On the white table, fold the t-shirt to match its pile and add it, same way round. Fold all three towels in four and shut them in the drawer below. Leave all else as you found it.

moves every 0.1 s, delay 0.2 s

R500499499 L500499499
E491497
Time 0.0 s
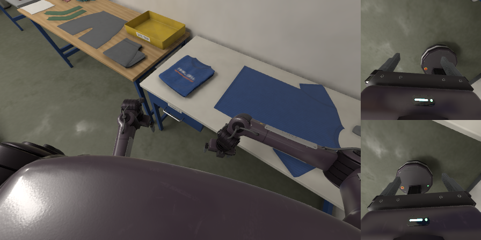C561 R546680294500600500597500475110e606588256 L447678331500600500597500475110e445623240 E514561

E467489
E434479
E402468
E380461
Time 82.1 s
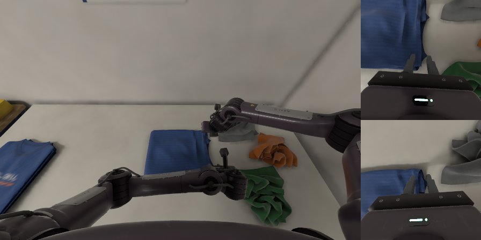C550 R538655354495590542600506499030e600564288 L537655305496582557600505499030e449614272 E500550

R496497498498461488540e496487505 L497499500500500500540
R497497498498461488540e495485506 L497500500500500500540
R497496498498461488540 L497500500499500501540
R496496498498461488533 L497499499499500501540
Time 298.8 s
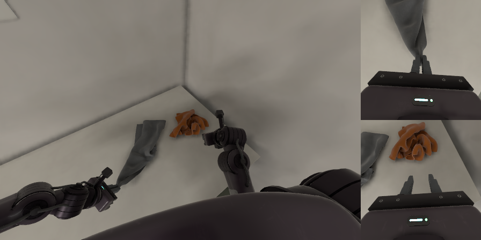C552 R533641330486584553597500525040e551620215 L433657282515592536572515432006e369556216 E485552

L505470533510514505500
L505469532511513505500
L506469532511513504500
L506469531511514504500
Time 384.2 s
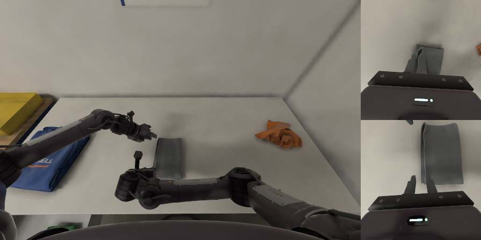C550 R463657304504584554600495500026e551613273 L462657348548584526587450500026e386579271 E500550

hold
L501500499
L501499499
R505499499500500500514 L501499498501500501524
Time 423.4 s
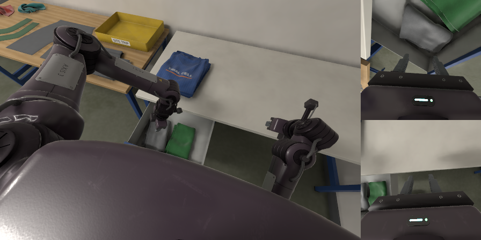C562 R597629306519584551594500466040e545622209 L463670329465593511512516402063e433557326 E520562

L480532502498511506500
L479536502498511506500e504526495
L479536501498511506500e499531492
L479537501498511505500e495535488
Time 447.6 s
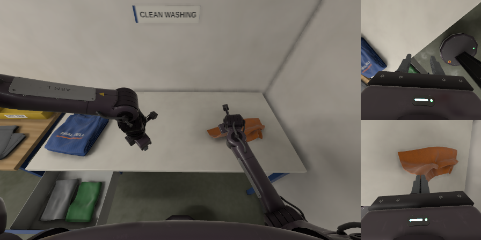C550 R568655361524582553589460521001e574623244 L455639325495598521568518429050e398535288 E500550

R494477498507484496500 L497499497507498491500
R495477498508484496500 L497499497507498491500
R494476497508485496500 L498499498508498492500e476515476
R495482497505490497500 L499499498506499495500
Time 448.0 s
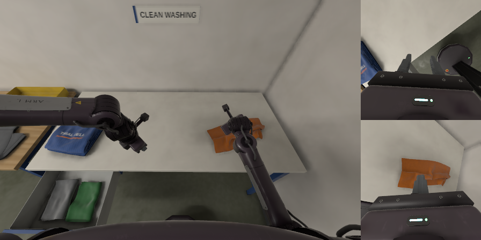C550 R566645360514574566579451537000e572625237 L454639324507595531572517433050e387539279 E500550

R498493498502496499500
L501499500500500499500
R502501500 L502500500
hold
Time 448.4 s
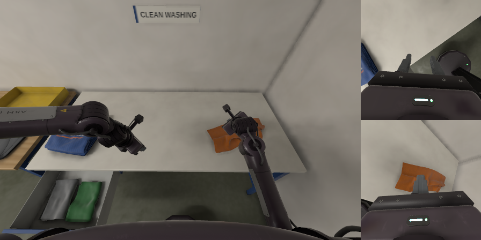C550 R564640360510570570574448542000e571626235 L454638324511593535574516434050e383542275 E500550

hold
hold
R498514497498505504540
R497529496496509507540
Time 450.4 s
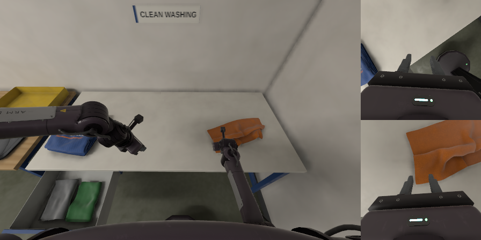C550 R562699354509587548599487506041e554626240 L454638324511593535574516434050e383542274 E500550

hold
hold
hold
hold
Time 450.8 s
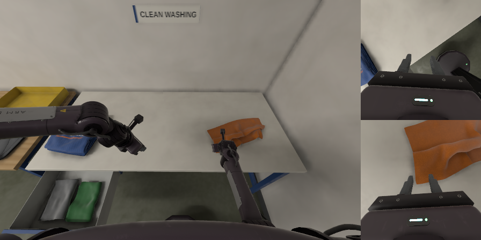C550 R562700354509587548599487506041e554626240 L454638324511593535574516434050e383542275 E500550

R502499499
R503499499
hold
hold
hold
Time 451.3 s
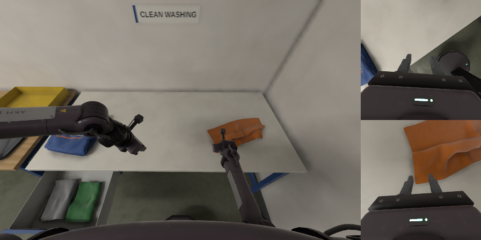C550 R563700354509587548599487506041e554626240 L454638324511593535574516434050e383542274 E500550

R500506499
R501512499
R501514500
R501514500
R501514499
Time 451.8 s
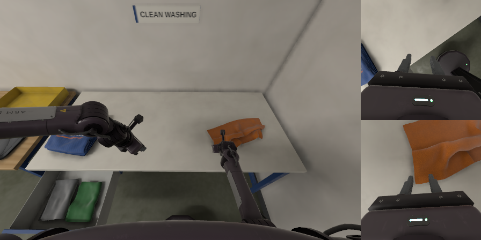C550 R563703354509587548599487506041e555626242 L454638324511593535574516434050e383542275 E500550

R500512499
R500507499
R500502499500500501494
R502501499
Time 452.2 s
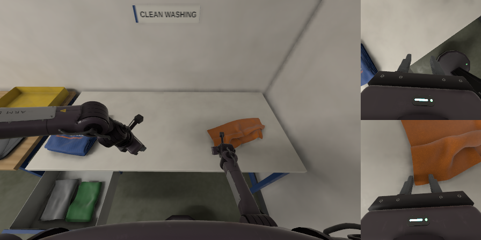C550 R563709354509587548599487505041e555626244 L454638324511593535574516434050e383542274 E500550

R503501499500500500490
R505501499500500499490
R506501499500500499490
R506500499500500500490
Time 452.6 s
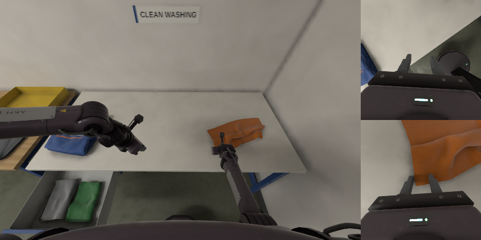C550 R563709354508587548599488506034e555626245 L454638324511593535574516434050e383542275 E500550

R506500499500500500490
R506500500500500500490
R505500500 L501499499
R506500499
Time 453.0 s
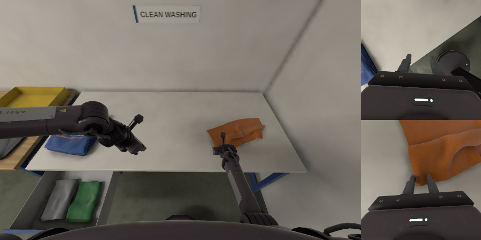C550 R565709354508588548599488506031e556626245 L454638324511593535574516434050e383542275 E500550

R505499499500500500490
R504499499500500500490
R501499499500500500494
R500500499500500500494
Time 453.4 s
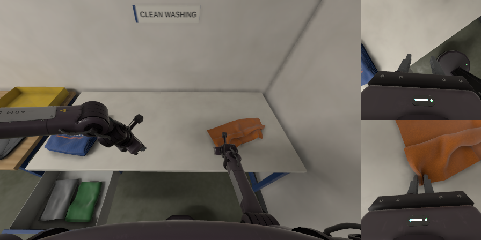C550 R567709354508588548599488506011e556626245 L454638324511593535574516434050e383542275 E500550

hold
hold
R502484501503495498500 L502500499502499498500
R503469502506490495490 L503500498504499495500
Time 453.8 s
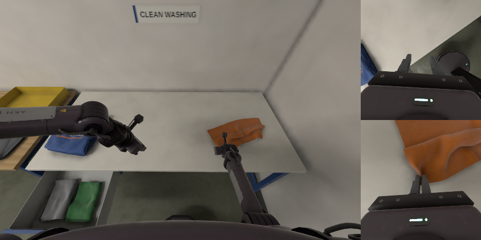C550 R567709354508588548599488506005e556626245 L454638324511593535574516434050e383542275 E500550

R503463502508488495500 L503499496505499494500
R502462502508487495500e507502484 L502498497505499495500e490511486
R503462503508487494500e507501487 L502499498505499495500
R503463504508487494500 L502500499505499495500
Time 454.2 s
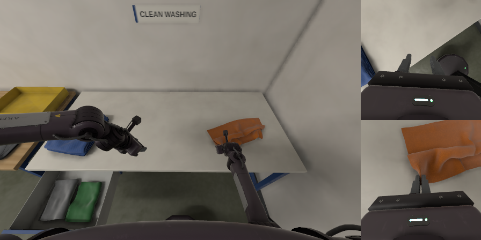C550 R568697355506583556596480519004e559627236 L455638323517590540576514436050e379545269 E500550

R502464504507487495500 L503500499505499495500
R502464503507487495500 L503499498505499494500e491510484
R502463502508487495500 L503499498505498494500
R502462501508487494500 L502499497505498495500e492511485
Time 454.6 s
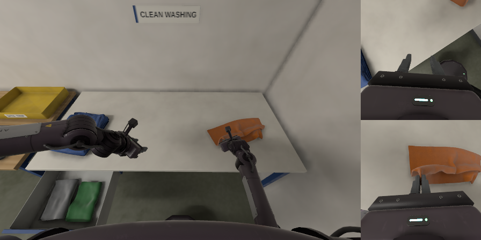C550 R569678357500575567588468536004e564627230 L455638323524584548578513439050e375549262 E500550

R502463501507487494500 L502499497505499495500
R501463502508487495500 L502499498504499495500
R493462500508487495500 L503500498504499495500
R486460498507488495500 L504500498504499495500
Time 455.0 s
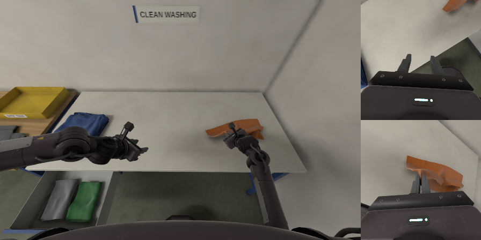C550 R570664358494568573578457546004e569626228 L456639323528580554580511441050e372553255 E500550

R482460497507488494500 L504500497504499495500
R482459496508487494500 L504499498504499496500
R481459496508487495500e505499504 L504499498504499496500
R482459496507487495500e504500508 L505499498504499496500e498507493
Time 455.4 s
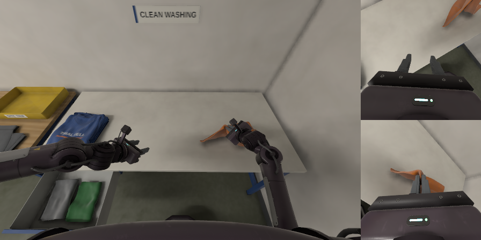C550 R563647358486560578564445554004e572625227 L458639322533574558582508443050e371555252 E500550

R482459496507487495500 L505500497504499496500
R482459496508487494500 L504500497504499495500
R482460496508487494500 L504499498505499495500
R481459495507487495500 L504500498504499496500
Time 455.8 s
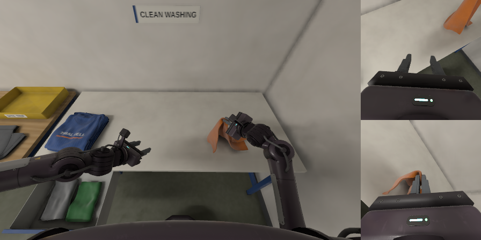C550 R555629356475553581548434558004e575625230 L460639322537568563583507445050e370557249 E500550

R481459495507487495500 L504500498504499496500
R482460495508487495500 L504500498504499496500
R482460495508487495500e509493526 L504500497504499496500e500507499
R481459495508487494500e509491530 L504499497504499496500e501508499
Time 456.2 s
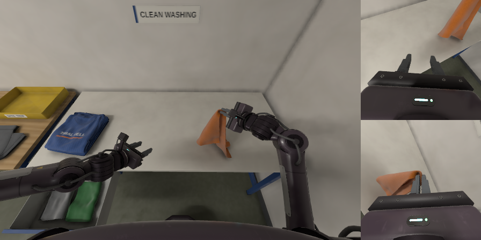C550 R546611355463547581531424558004e581622238 L461639322540562568584504446050e370559249 E500550

R482459495507487494500e520484531 L504499497504499496500
R482459494507487495500e530477529 L504499498504499495500
R482459494508487495500e536471527 L505500498504499495500
R483463494507488495500e536467524 L505500497504499496500
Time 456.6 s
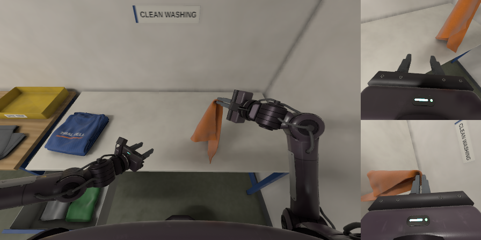C550 R537591353450541577511415552004e589616250 L463639321543554572585501448050e371562249 E500550

R491477496504492497500e523477514
R497491498502497499500e507492505 Le500503498
R499498498
R500499498
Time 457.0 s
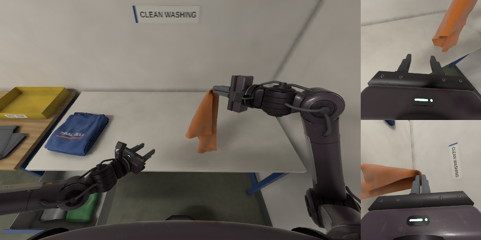C550 R532581352444539573501412547004e599606257 L464639321544550574586500449050e371564249 E500550

hold
L500499499
hold
hold
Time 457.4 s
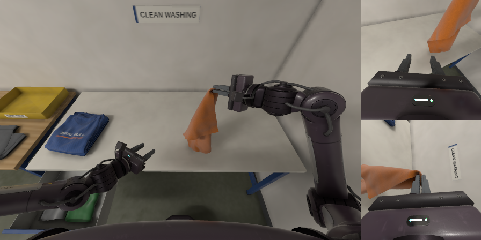C550 R532581352444539573501412547004e599607257 L464639320544550574586500449050e371564249 E500550

hold
hold
hold
hold
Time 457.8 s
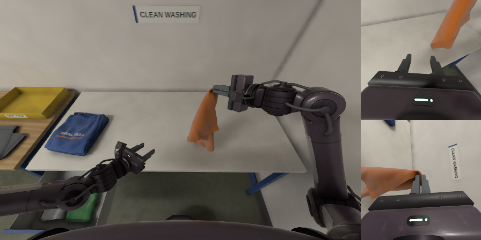C550 R532581352444539573501412547004e599607256 L464639320544550574586500449050e371564249 E500550

hold
hold
hold
hold
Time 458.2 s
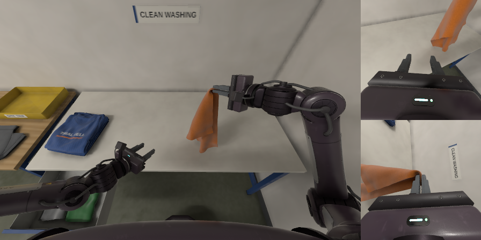C550 R532581352444539573501412547004e599607256 L464639320544550574586500449050e371564249 E500550

hold
hold
hold
hold
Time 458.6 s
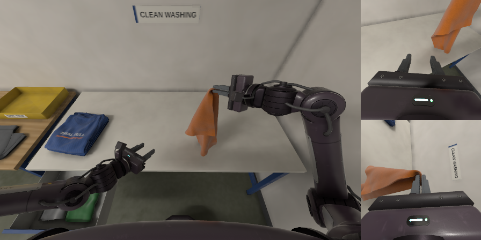C550 R532581352444539573501412547004e599607256 L464639320544550574586500449050e371564249 E500550

hold
hold
hold
hold
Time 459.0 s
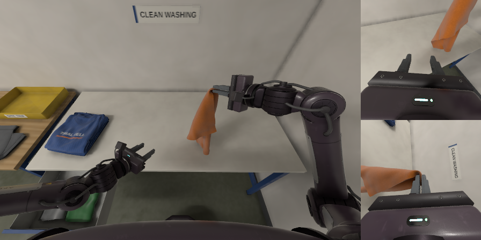C550 R532581352444539573501412547004e599607256 L464639320544550574586500449050e371564249 E500550

hold
hold
hold
hold
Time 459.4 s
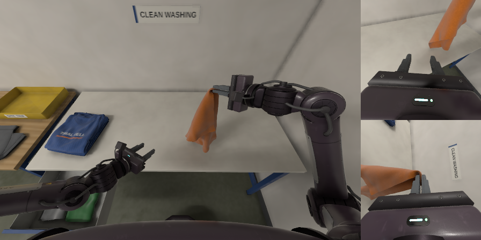C550 R532581352444539573501412547004e599607256 L464639320544550574586500449050e371564249 E500550

hold
hold
hold
hold
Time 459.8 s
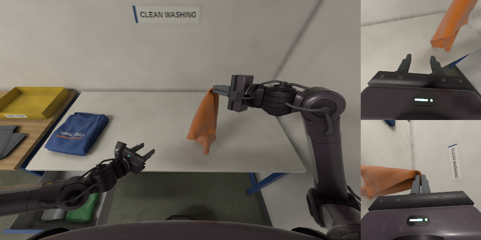C550 R532581352444539573501412547004e599607256 L464639320544550574586500449050e371564249 E500550

hold
hold
hold
hold
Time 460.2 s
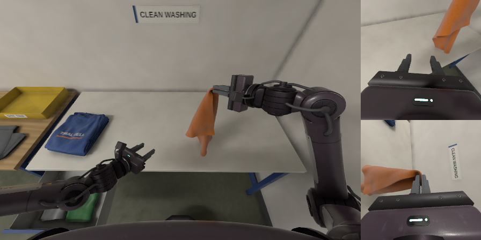C550 R532581352444539573501412547004e599607256 L464639320544550574586500449050e371564249 E500550

hold
hold
hold
hold
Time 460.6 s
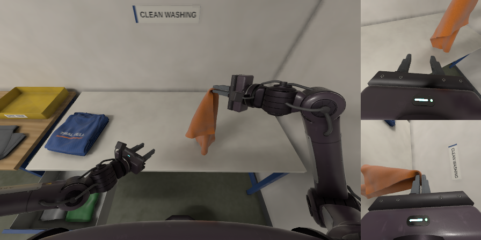C550 R532581352444539573501412547004e599607256 L464639320544550574586500449050e371564249 E500550

hold
hold
hold
hold
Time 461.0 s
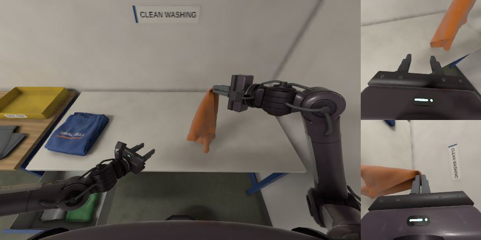C550 R532581352444539573501412547004e599607256 L464639320544550574586500449050e371564249 E500550

hold
hold
hold
hold
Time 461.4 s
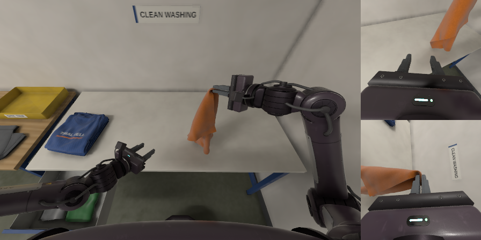C550 R532581352444539573501412547004e599607256 L464639320544550574586500449050e371564249 E500550

hold
hold
hold
hold
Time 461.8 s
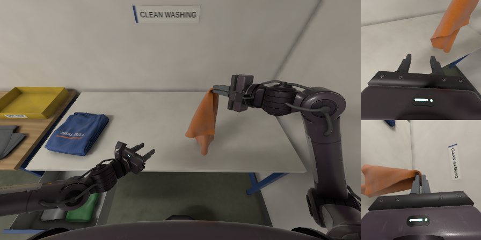C550 R532581352444539573501412547004e599607256 L464639320544550574586500449050e371564249 E500550

hold
hold
hold
hold
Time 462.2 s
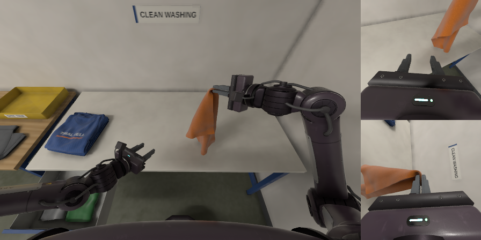C550 R532581352444539573501412547004e599607256 L464639320544550574586500449050e371564249 E500550

hold
hold
hold
hold
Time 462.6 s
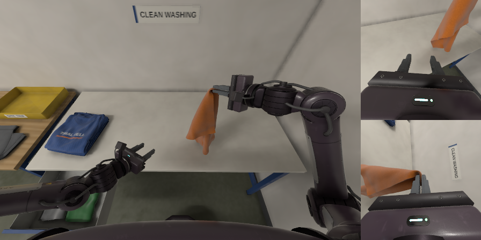C550 R532581352444539573501412547004e599607256 L464639320544550574586500449050e371564249 E500550

hold
hold
hold
hold
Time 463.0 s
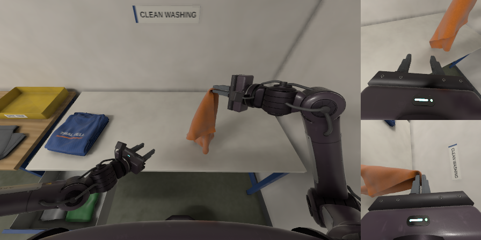C550 R532581352444539573501412547004e599607256 L464639320544550574586500449050e371564249 E500550

hold
hold
hold
hold
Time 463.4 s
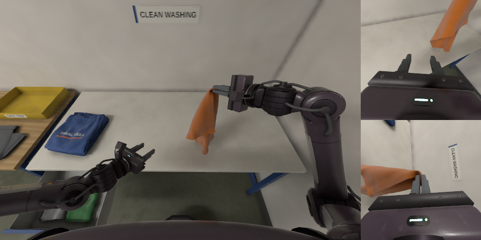C550 R532581352444539573501412547004e599607256 L464639320544550574586500449050e371564249 E500550

hold
hold
hold
hold
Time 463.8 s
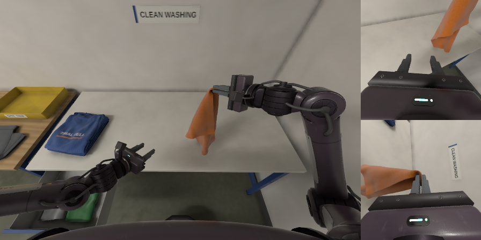C550 R532581352444539573501412547004e599607256 L464639320544550574586500449050e371564249 E500550

hold
hold
hold
hold
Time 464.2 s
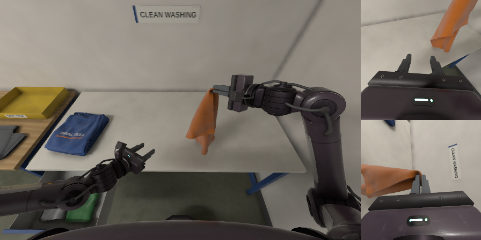C550 R532581352444539573501412547004e599607256 L464639320544550574586500449050e371564249 E500550

hold
hold
hold
hold
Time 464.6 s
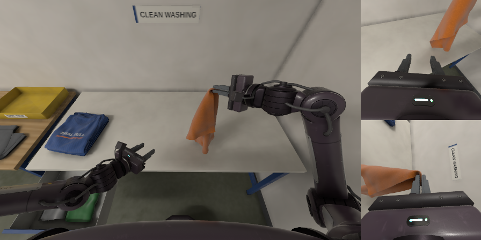C550 R532581352444539573501412547004e599607256 L464639320544550574586500449050e371564249 E500550

R497499502500505497500 L504499500502498499500
R495498505499510495500 L507498501503497499500
R494496506498512494500e501485524 L508499501503496499500
R494497505498512494500e505478526 L508498502503496499500
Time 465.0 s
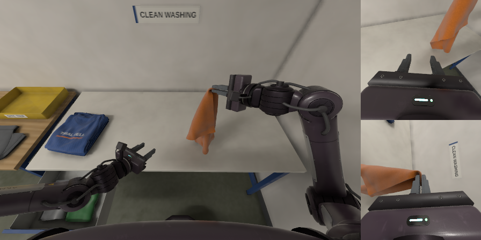C550 R531581353451541577501412548004e598605260 L465639321543548576587500451050e372566251 E500550

R495497505498512494500e503475528 L508499501502496499500
R495497504498512494500e498474532 L508498500502496499500
R495497504498512494500e493470535 L509498500503496499500
R493497504498512494500e495458537 L508498501503496499500
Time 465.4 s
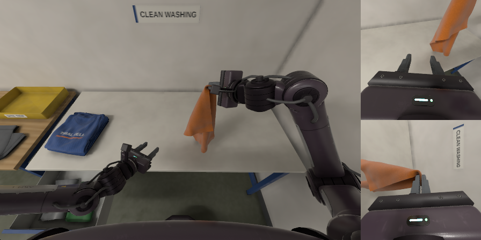C550 R528580356470548583503414551004e600595272 L469638322539545580590500456050e375571257 E500550

R493496503499510495500e506442531 L507499501502496500500
R495497502499508496500e509432524 L506499500502497500500
R498498501498507497500e505430518 L506498499502498499500
R498498501498507497500e496428516 L505498499502498499500
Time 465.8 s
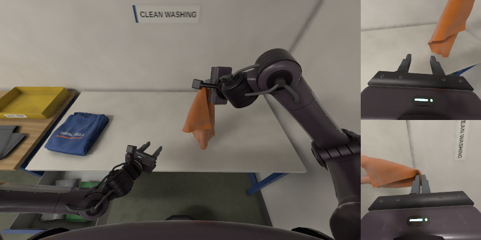C550 R525579358487551585504414552004e601571285 L472638322535542584592501461050e379577261 E500550

R498498501498508496500e487428513 L505498500502497500500e508508511
R498497502498509496500e479431509 L505498500502497500500e512506511
R497496503498509496500e469432507 L506498501502497499500e512508509
R496499502497511494500e457435504 L507501500502496499500
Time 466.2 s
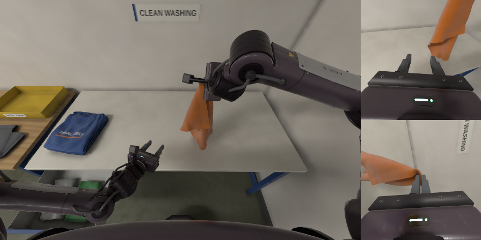C550 R524578360500553585506415553004e597540291 L474637323532539586594501465050e382581265 E500550

R496496503497513494500e448441501 L508498500503496499500
R496495503498513494500e445452498 L508498500503496499500
R496495503498513494500e445463495 L509498501503496499500e514519502
R496496503498513494500e445472494 L509498501503496499500e513520499
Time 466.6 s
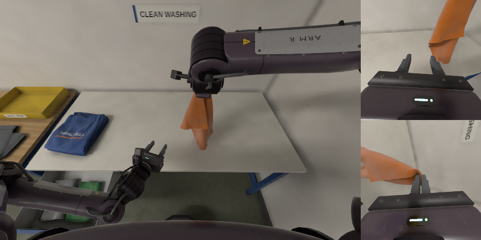C550 R522578362522555580509417555004e576515291 L478637324527535590596500471050e389588268 E500550

R496496502498512494500e447481493 L509498500503496499500e514519499
R496496502498512494500e448487492 L509498500502496499500e515518499
R497496501498509496500e461494494 L507499500502497499500e511513499
Re483499498 L503499499501498500500
